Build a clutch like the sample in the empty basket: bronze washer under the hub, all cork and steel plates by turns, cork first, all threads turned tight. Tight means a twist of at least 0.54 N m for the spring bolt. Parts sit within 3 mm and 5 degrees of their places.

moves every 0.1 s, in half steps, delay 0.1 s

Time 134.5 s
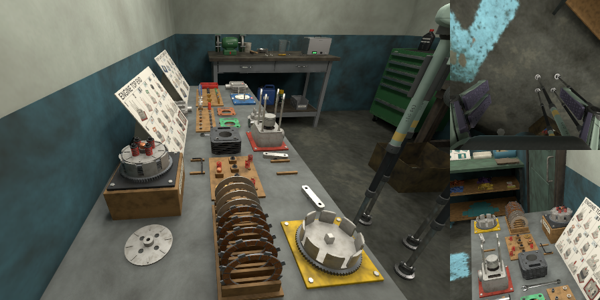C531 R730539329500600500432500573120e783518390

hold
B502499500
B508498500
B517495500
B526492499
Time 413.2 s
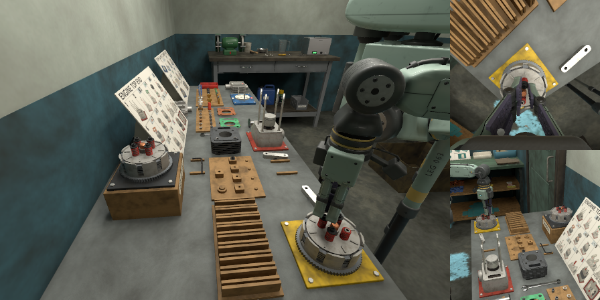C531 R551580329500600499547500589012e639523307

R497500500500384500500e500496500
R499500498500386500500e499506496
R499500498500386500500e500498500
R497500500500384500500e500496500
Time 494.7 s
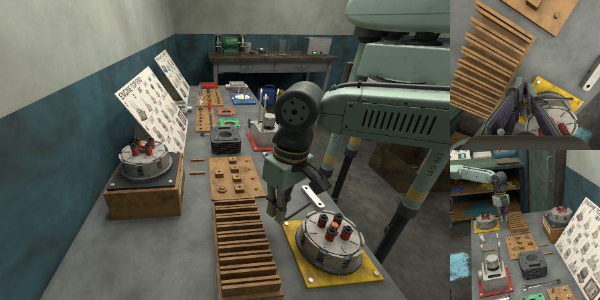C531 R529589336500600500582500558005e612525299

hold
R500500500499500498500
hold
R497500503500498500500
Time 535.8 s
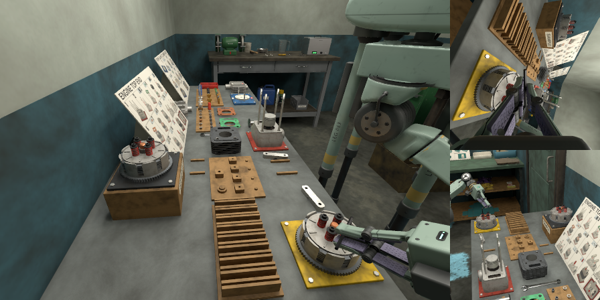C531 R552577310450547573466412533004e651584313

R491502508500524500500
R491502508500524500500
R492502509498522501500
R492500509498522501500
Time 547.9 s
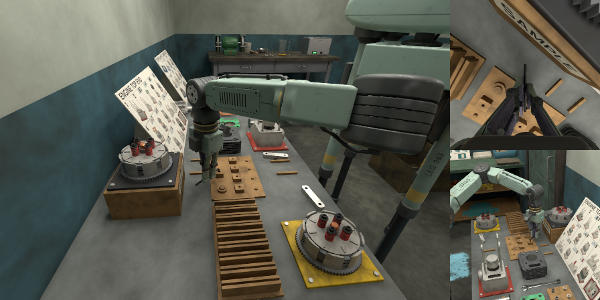C531 R486597379500600500433500574004e552525318

R487500527500566500500
R489500530500574500500e475516517
R493500532500576500500e479516513
R497500534500578500500e479518513
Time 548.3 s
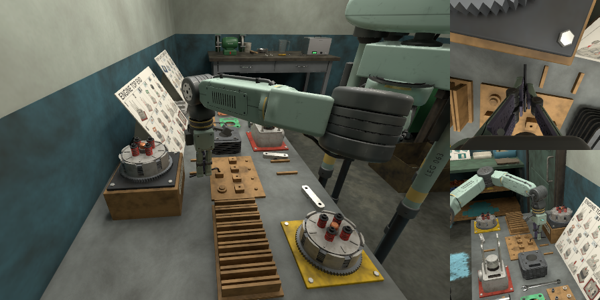C531 R483597385500600500479500598004e547530320

R505500533500576500500e482514513
R509500532502578499500e485514510
R513500531502576499500e488514508
R518500530500576500500e490514506
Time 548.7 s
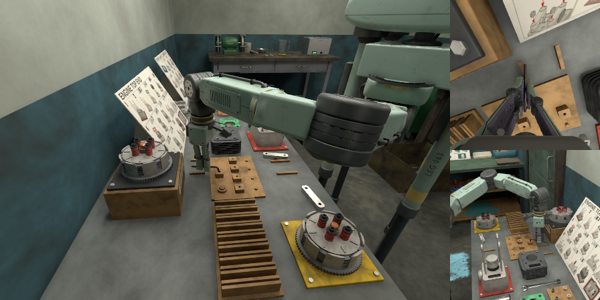C531 R484597392500600500536500593004e543533323

R522500526500578500500e493514504
R524500522500574500500e494512502
R526500518499570498500e497510500
R523502512499560498500e499508498
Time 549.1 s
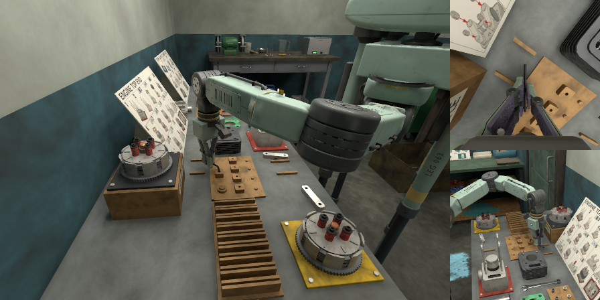C531 R488597398500600500581500559004e541536324

R519502507499546498500e500508497
R514500504500532500500e502506496
R507500502500516500500e502500499
hold
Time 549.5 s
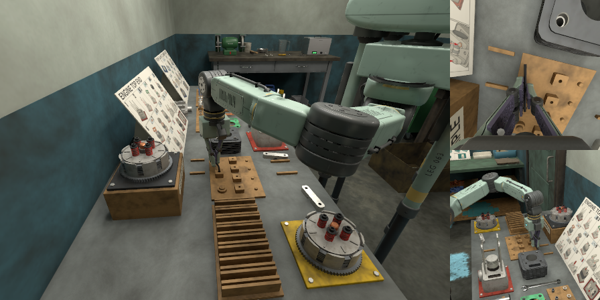C531 R491597400500600500595500531004e541538324

hold
hold
R502500499500500500514
hold
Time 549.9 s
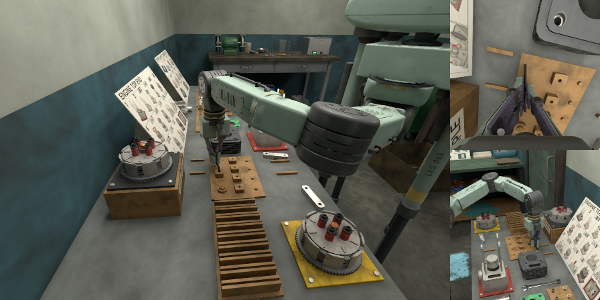C531 R491597400500600500595500531004e541537324

hold
hold
hold
hold
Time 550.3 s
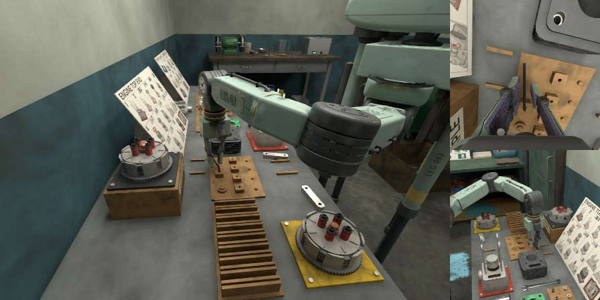C531 R492597400500600500595500531020e541537324

R500500500498500504500
R501500502494500518500
R503500503491500529500
R503500503490500535500
R503502503489500536500
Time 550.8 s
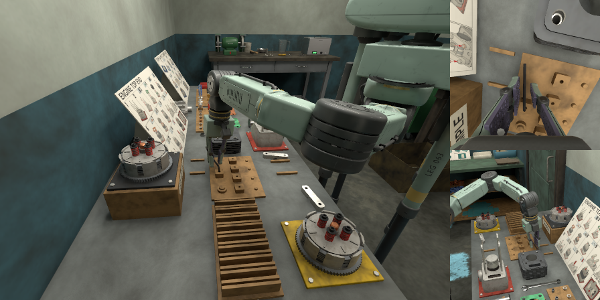C531 R492597400488599496594512530020e542535323

R504502502489500536500
R504502502489500536500
R503502500489500536500e502474509
R501502502489500536500
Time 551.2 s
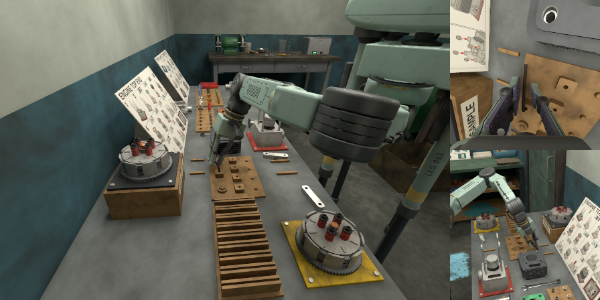C531 R492598400462592488587540528020e544530323

R501502502489500536500
R503502500489500536500
R503502500489500536500
R503502500489500533500
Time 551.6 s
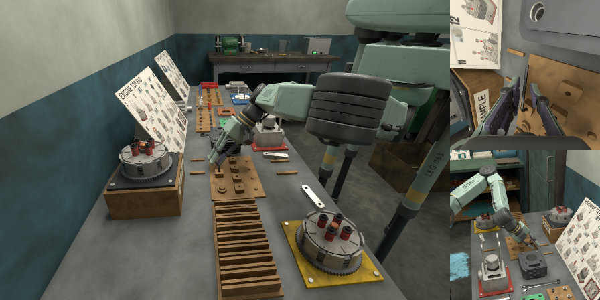C531 R493598401439577480573564523020e542527326

R501502502491500529500
R501500502494500521500e481496527
R500500500498500510500
R500500500
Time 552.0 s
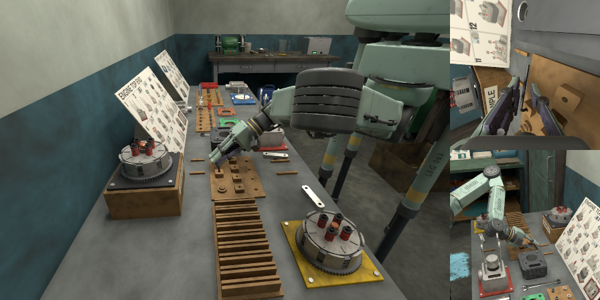C531 R493598401424560476557580519020e537526332

hold
hold
R494496500
R487492498
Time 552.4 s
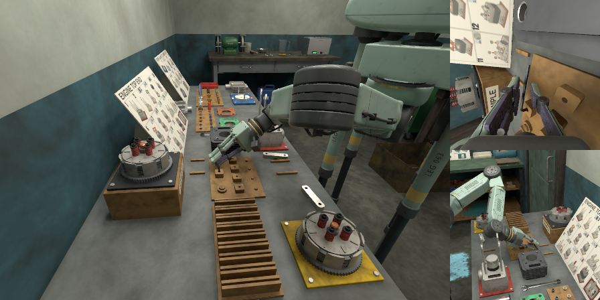C531 R493598401423559476556581518020e537526333

R489494499
hold
hold
hold
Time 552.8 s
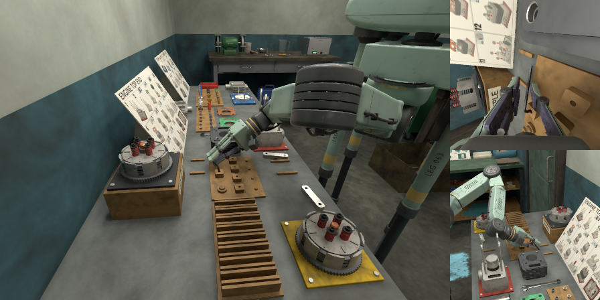C531 R491597401423559476556581518020e538525332

R500500500498500501480
hold
hold
hold
hold
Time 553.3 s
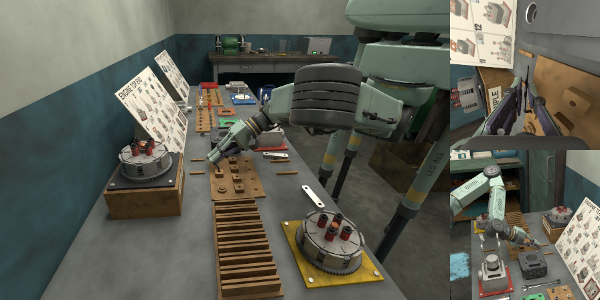C531 R491597401423559475556581518007e537525333

hold
R500494500
R501484502
R501474502
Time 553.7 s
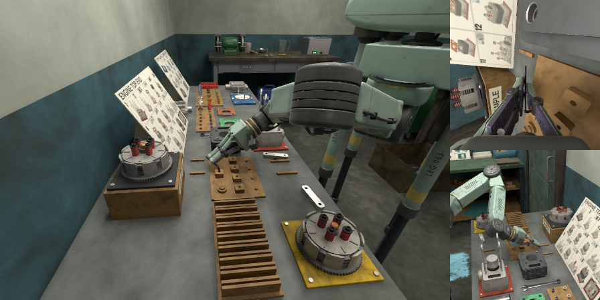C531 R491597401423559475556581518005e538525333

R500470500e508510482
R500466500e507516481
R499460498e510502487
R500466500e511486491
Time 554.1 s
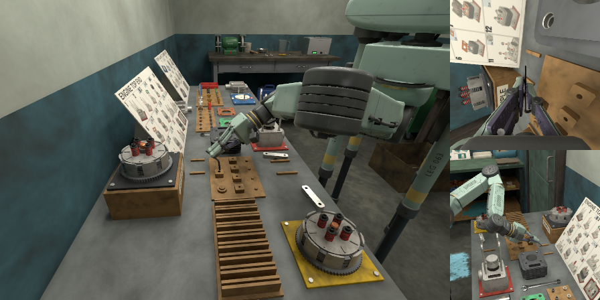C531 R491590401423559475556581518005e540526330

R500484500e504492499
hold
hold
hold
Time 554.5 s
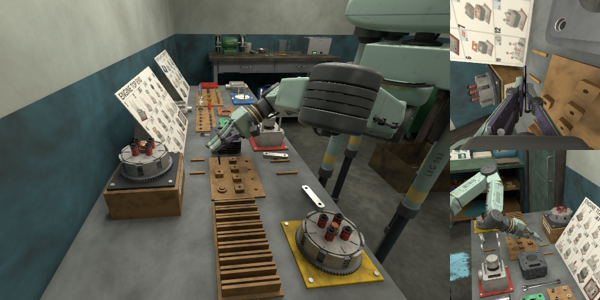C531 R491586401423559475556581518005e541524329

R497466500
R494438502506496500500
R490456503534474500500e506508489
R484488506562448502500
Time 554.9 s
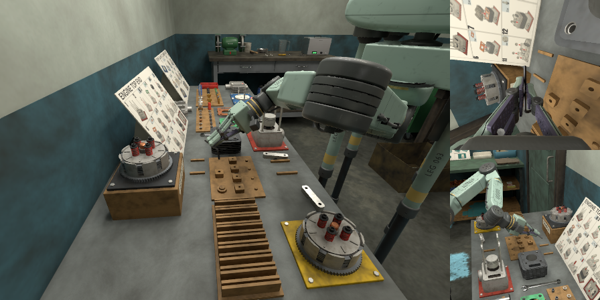C531 R491579401423559475556581520005e543522328

R480506504575434501500e479562494
R481508506575430501500e486536502
R484504506569428501500e490518506
R484504506567426501500e492508507
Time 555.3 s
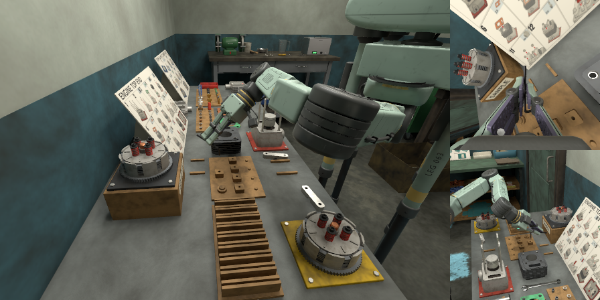C531 R487578402434571476532555577005e540532327

R487512503564424501500e494508505
R490516501561420500500e495506504
R493522498560414499500e493518504
R497524497554414498500e494514502
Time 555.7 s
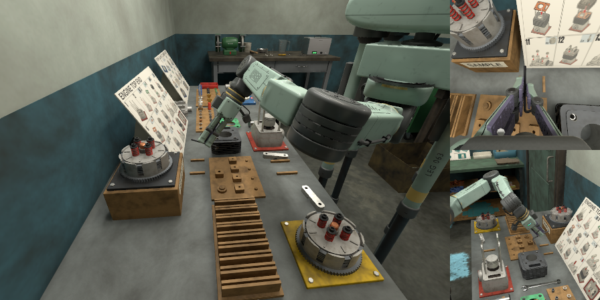C531 R484581403446582478477511597005e538534328

R497526497551412498500e496512501
R497524497546410498500e493522501
R497524497543408495500e488534505
R497524497540406495500e490536503
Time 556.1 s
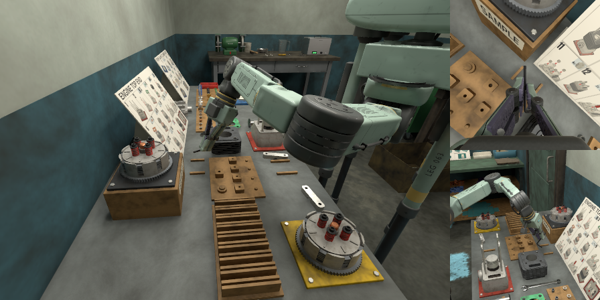C531 R484586402461590481423480560005e537538329

R497520497531412497500e490532506
R499518498524424498500e493526504
R496516498514454498500
R496516498
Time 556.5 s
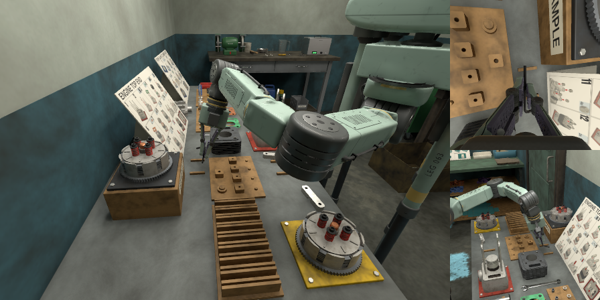C531 R483591402476596484403475494005e534545330

R497516497
R497514497
R499508498
hold
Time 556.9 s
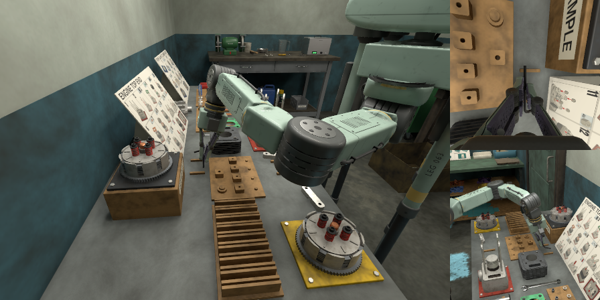C531 R482594401477596484404475487005e534547329

hold
R497510497
R495522497502498499500
R495526497
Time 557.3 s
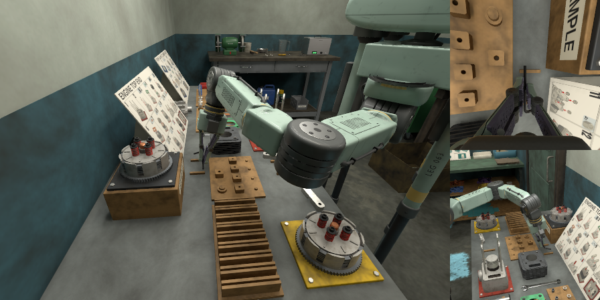C531 R482596401477596484404475487005e534548329

R495520497
R496514498
R499510498
R499506498
